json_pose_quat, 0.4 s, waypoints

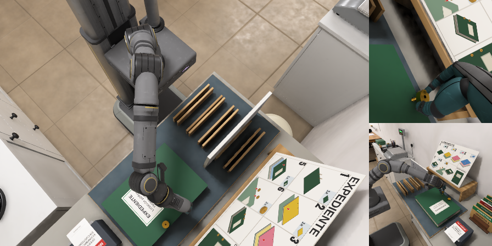R 571 -306 927, 15 -10 -98, 94 32 11, 12, tips 13 20 105, 13 51 106, 6 38 53. Base. Camera 570 -296 1833, -21 21 -95, 72 70 0
{"arm": {"position": [0.571, -0.306, 0.927], "rotation": [0.090, 0.582, 0.808, 0.003], "gripper": 0.012, "thumb": [0.013, 0.020, 0.105], "index": [0.013, 0.051, 0.106], "middle": [0.006, 0.038, 0.053]}, "base": [0.000, 0.000, 0.000]}

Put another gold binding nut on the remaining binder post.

{"arm": {"position": [0.572, -0.304, 0.923], "gripper": 0.000, "thumb": [0.013, 0.029, 0.103], "index": [0.014, 0.043, 0.104], "middle": [0.006, 0.038, 0.054]}}
